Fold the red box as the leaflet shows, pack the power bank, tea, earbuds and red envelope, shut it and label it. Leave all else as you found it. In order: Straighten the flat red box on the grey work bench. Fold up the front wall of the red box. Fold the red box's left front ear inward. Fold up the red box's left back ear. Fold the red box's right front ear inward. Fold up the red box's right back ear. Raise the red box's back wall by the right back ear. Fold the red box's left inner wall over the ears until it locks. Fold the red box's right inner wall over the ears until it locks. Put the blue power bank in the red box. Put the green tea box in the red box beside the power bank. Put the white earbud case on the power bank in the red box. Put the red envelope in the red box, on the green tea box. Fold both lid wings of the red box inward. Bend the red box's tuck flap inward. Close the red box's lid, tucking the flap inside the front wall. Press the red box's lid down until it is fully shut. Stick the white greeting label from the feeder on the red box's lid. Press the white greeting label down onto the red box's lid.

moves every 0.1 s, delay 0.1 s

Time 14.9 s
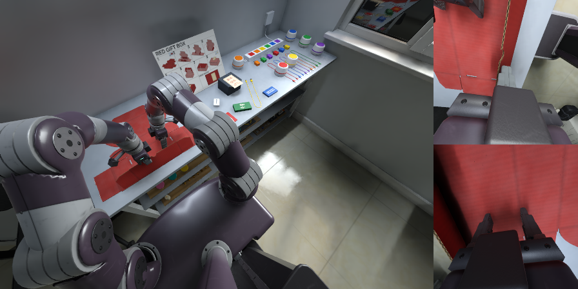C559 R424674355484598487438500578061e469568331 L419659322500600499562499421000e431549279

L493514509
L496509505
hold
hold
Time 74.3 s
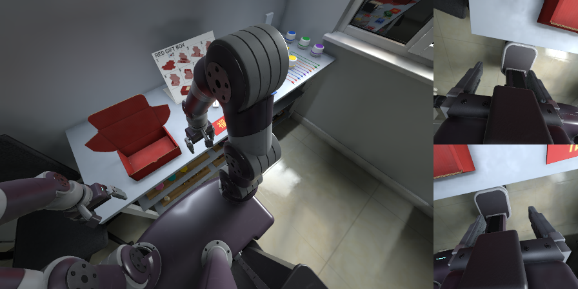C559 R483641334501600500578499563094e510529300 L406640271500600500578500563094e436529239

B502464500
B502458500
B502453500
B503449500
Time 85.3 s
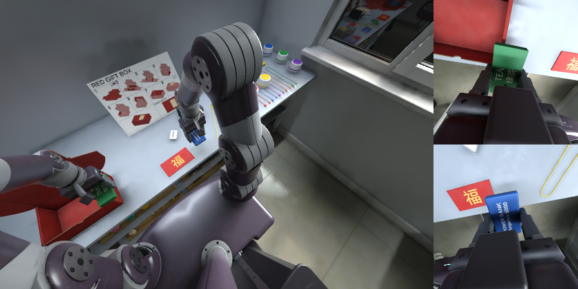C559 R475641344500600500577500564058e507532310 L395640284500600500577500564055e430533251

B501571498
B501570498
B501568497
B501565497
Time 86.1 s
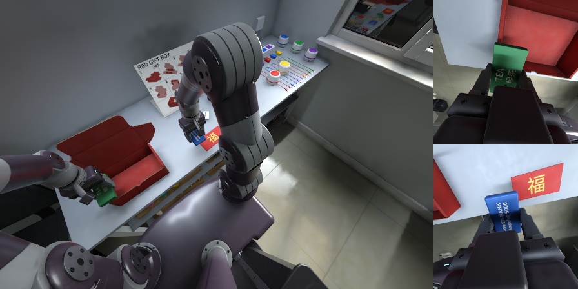C559 R476641344500600500577500564058e506532309 L395640284500600500577500564055e429533250

B500544498
B501538499
B501533499
B500527499
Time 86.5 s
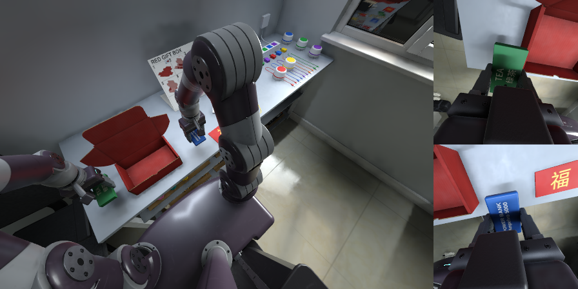C559 R476641345500600500577500564058e505532309 L395640284500600500577500564055e428533250

B500520499
B500513500
B500507500
hold
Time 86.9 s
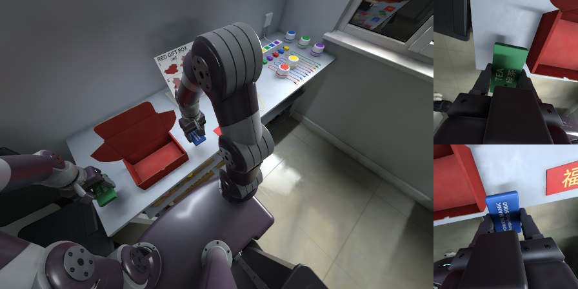C559 R476641345500600500577500564058e504532308 L395640284500600500577500564055e428533249

hold
hold
hold
hold
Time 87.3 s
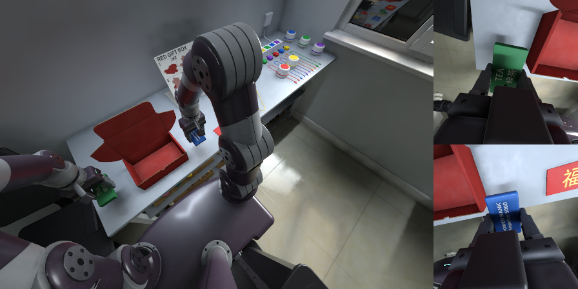C559 R475641344500600499577500564058e503532307 L395640284500600500577500564055e426533248

R478500494501500501500
R456502488502500502500
R447504486503500502500
R447504486503500503500
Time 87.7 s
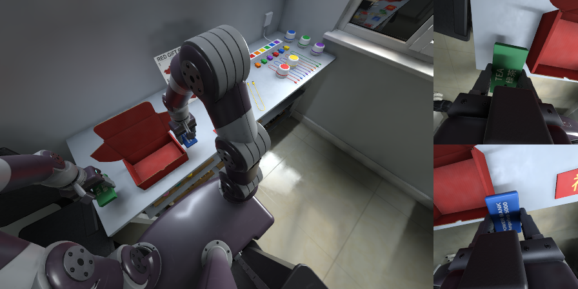C559 R463642341499600502577499564058e499533307 L395640284500600500577501564055e427533248

R447503486502500504500
R449505486502500504500
R461516489502499503500
R475529493502499502500
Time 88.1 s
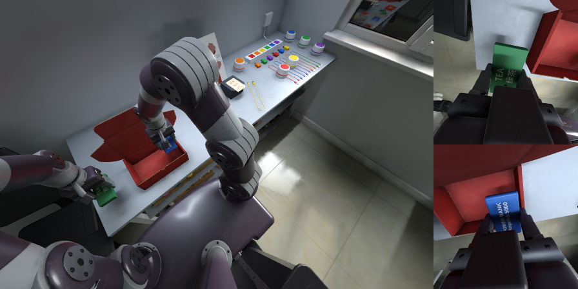C559 R441645336496600506577499564058e487537307 L395640284500600500577500564055e427533248

R488537497
R497540499
R501542499
R501540499
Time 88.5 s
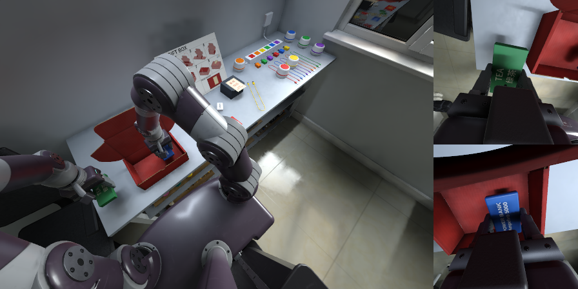C559 R437662335495600507577499564058e476546311 L395640284500600500577500564055e427533248

R501529499
R501518499
R501510500
R501505500
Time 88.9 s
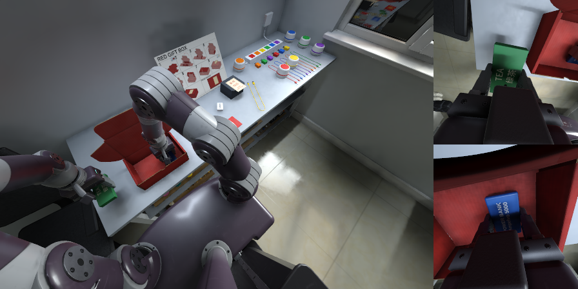C559 R437674334495600507577500564058e469554315 L395640284500600500577500564055e427533248

hold
R501500500
hold
hold
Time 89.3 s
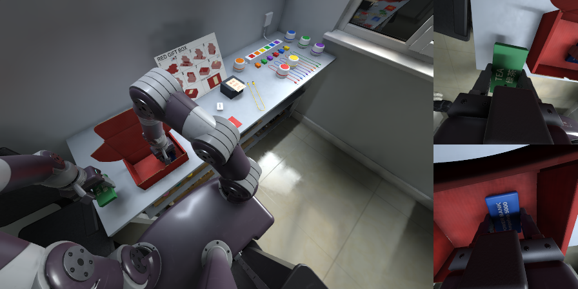C559 R437675335495600507577500564058e468555316 L395640284500600500577500564055e427533248

R501500500500500501510
R501500500500500501509
R501500500501500500500
hold
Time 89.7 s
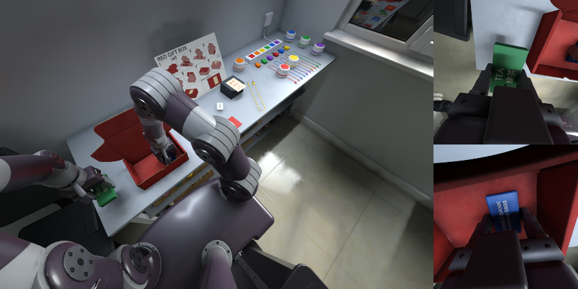C559 R437675335494600506577500564067e468555316 L395640284500600500577500564055e427533248

R500487499
R500467499
R502453499 L508500510
R504447499499500500500 L521501529502500501500
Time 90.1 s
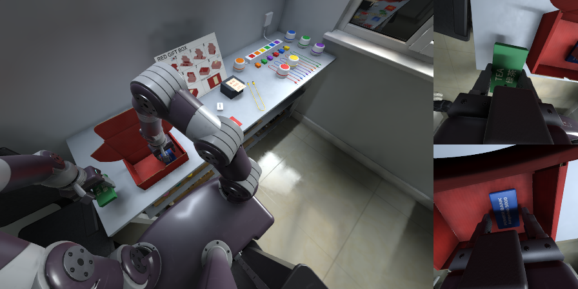C559 R437666335494600507577500564067e471551313 L395641284500600500577500564055e427533248

R513453500498500499500 L530503542503500502500
R528466500498500498500 L533503547503500502500
R542478499498501498500 L534503547503500502500
R552485498498501498500 L534503547504500501500
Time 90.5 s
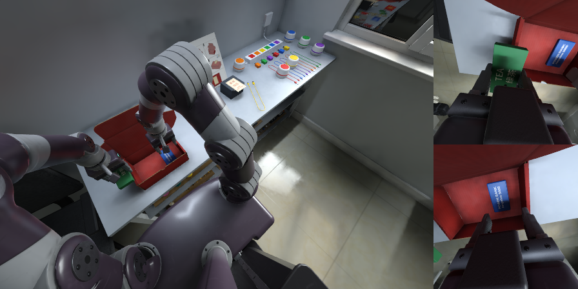C559 R445648335495600506577500564067e484539308 L407642302496600502577501564055e430535256

R557489498498500498500 L529511540504500501500
R557491498498500497500 L521523528503500501500
R557491498497500497500 L512534516
R557491498497500497500 L504540506
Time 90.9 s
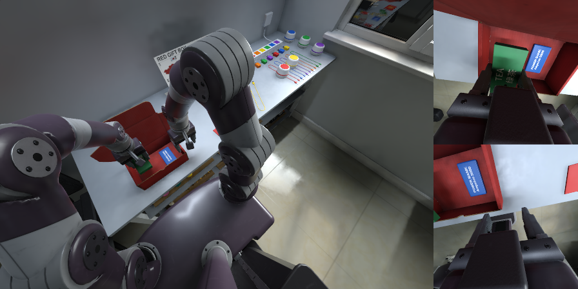C559 R468644334497600502577501564067e500533303 L417650318494600506577501564055e433540268

R545493497 L501542500
R522496497 L500542498
R505499499500501498500 L500535498
R500499500 L499524499
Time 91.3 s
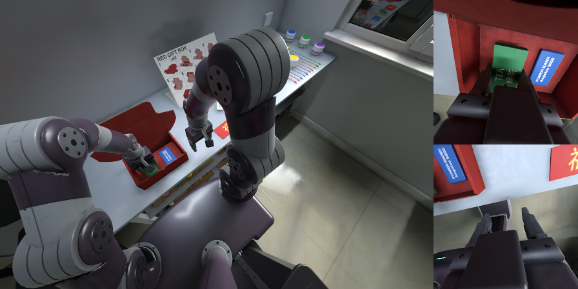C559 R483641334499600500577501563067e509530298 L418668319495600506577500564055e431550279

R500499499500500499500 L500513499
L500507499
L500503500
hold
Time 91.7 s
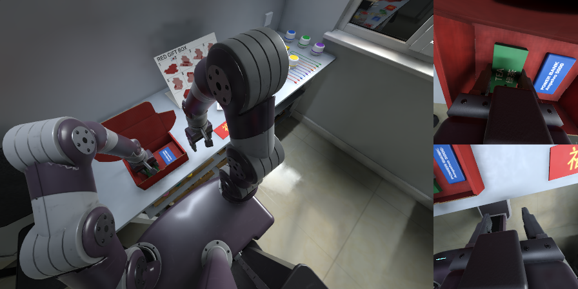C559 R483641334500600500578500563067e509530298 L418673319494600506577500564055e430555283

hold
hold
L500500499501500500510
L500500499501500500509
hold
